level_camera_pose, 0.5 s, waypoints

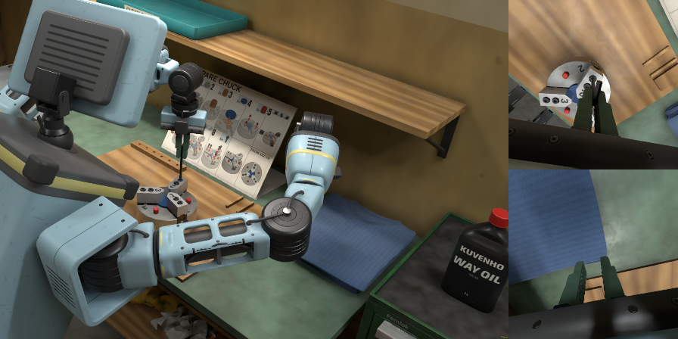R 204 732 1118, 0 100 -1, -65 0 -76, 22. L -114 702 1260, 0 100 0, 100 0 -5, 6. Base. Camera 893, 6 50 86, 99 -11 0
R551683530500600499435500424022 L471675565500600500600500495006 B500500500

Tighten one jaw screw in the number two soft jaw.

R551683530500600500435500424022 L471677565500600500594500535000
